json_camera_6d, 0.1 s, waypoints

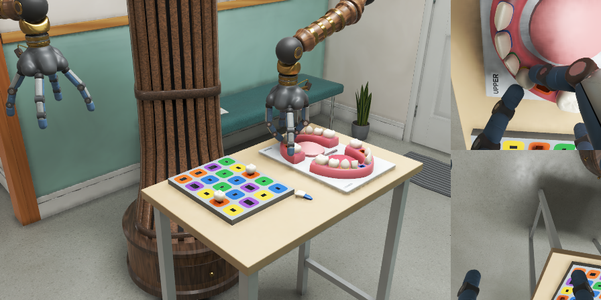R -495 -119 1326, 2 90 43, 99 -7 11, 195, tips 0 -110 179, 109 0 179, 0 109 179, -109 0 179. L 198 -45 1526, 2 90 43, 100 -2 0, 16, tips 0 18 178, 116 0 177, 0 -17 178, -115 0 177. Base. Camera 689, -2 -90 -43
{"right": {"position": [-0.495, -0.119, 1.326], "rotation": [-0.133, -0.429, 0.894, 0.991, -0.073, 0.112], "gripper": 0.195, "thumb": [0.000, -0.110, 0.179], "index": [0.109, 0.000, 0.179], "middle": [0.000, 0.109, 0.179], "ring": [-0.109, 0.000, 0.179]}, "left": {"position": [0.198, -0.045, 1.526], "rotation": [-0.011, -0.433, 0.901, 1.000, -0.024, 0.001], "gripper": 0.016, "thumb": [0.000, 0.018, 0.178], "index": [0.116, 0.000, 0.177], "middle": [0.000, -0.017, 0.178], "ring": [-0.115, 0.000, 0.177]}, "base": [0.000, 0.000, 0.000]}

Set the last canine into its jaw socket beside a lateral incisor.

{"right": {"position": [-0.496, -0.119, 1.326], "rotation": [-0.133, -0.428, 0.894, 0.991, -0.073, 0.112], "gripper": 0.195, "thumb": [0.000, -0.110, 0.179], "index": [0.109, 0.000, 0.179], "middle": [0.000, 0.109, 0.179], "ring": [-0.109, 0.000, 0.179]}, "left": {"position": [0.188, -0.059, 1.508], "rotation": [0.076, -0.434, 0.898, 0.997, 0.014, -0.078], "gripper": 0.023, "thumb": [0.000, 0.022, 0.178], "index": [0.121, 0.000, 0.174], "middle": [0.000, -0.022, 0.178], "ring": [-0.121, 0.000, 0.174]}, "base": [0.000, 0.000, -0.001]}
